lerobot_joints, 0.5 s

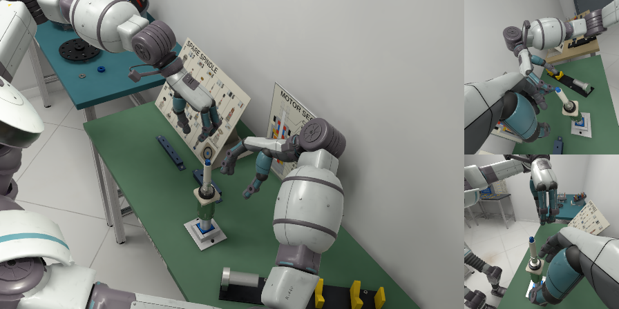R joints 96 35 -48 91 116 -101 -18, 641 -91 283, -55 0 -84, 1 100 0, 71, tips 22 12 154, 34 104 155, 9 103 155. L joints 142 56 -97 125 96 -54 16, 605 73 339, 2 -4 -100, -56 82 -4, 29, tips 21 -34 154, 34 -82 154, 9 -83 154. Torso joints 389. Base. Camera 162 -708 1143, 42 57 -70, 84 -54 7
{"right_j1.pos": 95.8, "right_j2.pos": 34.8, "right_j3.pos": -48.2, "right_j4.pos": 90.8, "right_j5.pos": 116.4, "right_j6.pos": -101.2, "right_j7.pos": -18.2, "right_grip.pos": 60, "right_thumb_x.pos": 21.7, "right_thumb_y.pos": 11.8, "right_thumb_z.pos": 153.6, "right_index_x.pos": 33.5, "right_index_y.pos": 103.8, "right_index_z.pos": 154.7, "right_middle_x.pos": 9.1, "right_middle_y.pos": 103.2, "right_middle_z.pos": 154.6, "left_j1.pos": 141.6, "left_j2.pos": 55.7, "left_j3.pos": -96.9, "left_j4.pos": 125.0, "left_j5.pos": 95.7, "left_j6.pos": -53.6, "left_j7.pos": 16.5, "left_grip.pos": 24, "left_thumb_x.pos": 21.1, "left_thumb_y.pos": -33.6, "left_thumb_z.pos": 153.6, "left_index_x.pos": 34.0, "left_index_y.pos": -82.5, "left_index_z.pos": 154.3, "left_middle_x.pos": 9.4, "left_middle_y.pos": -82.6, "left_middle_z.pos": 154.1, "t1.pos": 388.6, "forward.pos": 0.0, "left.pos": 0.0, "turn_left.pos": 0.0}

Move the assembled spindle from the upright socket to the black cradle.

{"right_j1.pos": 91.9, "right_j2.pos": 27.5, "right_j3.pos": -52.5, "right_j4.pos": 83.5, "right_j5.pos": 117.2, "right_j6.pos": -99.9, "right_j7.pos": -16.8, "right_grip.pos": 61, "right_thumb_x.pos": 21.7, "right_thumb_y.pos": 11.6, "right_thumb_z.pos": 153.5, "right_index_x.pos": 33.5, "right_index_y.pos": 104.6, "right_index_z.pos": 154.7, "right_middle_x.pos": 9.1, "right_middle_y.pos": 104.6, "right_middle_z.pos": 154.6, "left_j1.pos": 131.7, "left_j2.pos": 65.5, "left_j3.pos": -94.7, "left_j4.pos": 114.0, "left_j5.pos": 117.3, "left_j6.pos": -61.0, "left_j7.pos": -35.1, "left_grip.pos": 24, "left_thumb_x.pos": 21.1, "left_thumb_y.pos": -32.9, "left_thumb_z.pos": 152.9, "left_index_x.pos": 34.1, "left_index_y.pos": -82.9, "left_index_z.pos": 154.5, "left_middle_x.pos": 9.1, "left_middle_y.pos": -83.0, "left_middle_z.pos": 154.1, "t1.pos": 389.1, "forward.pos": -0.1, "left.pos": -0.2, "turn_left.pos": 0.0}
